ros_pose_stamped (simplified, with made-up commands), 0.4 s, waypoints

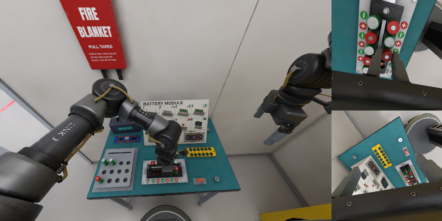R 374 -354 375, 0 0 -100, -96 28 0, 110. L 348 -14 77, 0 0 -100, -100 -2 0, 20. Base. Head -2 45. Camera 132 -3 708, 71 -2 -70, -3 -100 0
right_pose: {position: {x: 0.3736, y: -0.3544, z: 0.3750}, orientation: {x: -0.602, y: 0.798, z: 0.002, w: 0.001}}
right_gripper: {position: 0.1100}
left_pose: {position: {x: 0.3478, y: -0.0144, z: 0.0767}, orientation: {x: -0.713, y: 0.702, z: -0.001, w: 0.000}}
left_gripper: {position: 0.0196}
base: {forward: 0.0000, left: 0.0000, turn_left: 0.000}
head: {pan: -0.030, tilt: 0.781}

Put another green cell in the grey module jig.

right_pose: {position: {x: 0.3737, y: -0.3542, z: 0.3751}, orientation: {x: -0.602, y: 0.798, z: 0.002, w: 0.001}}
left_pose: {position: {x: 0.3476, y: -0.0140, z: 0.0674}, orientation: {x: -0.713, y: 0.702, z: -0.001, w: 0.000}}
left_gripper: {position: 0.0096}
base: {forward: 0.0000, left: 0.0000, turn_left: 0.001}
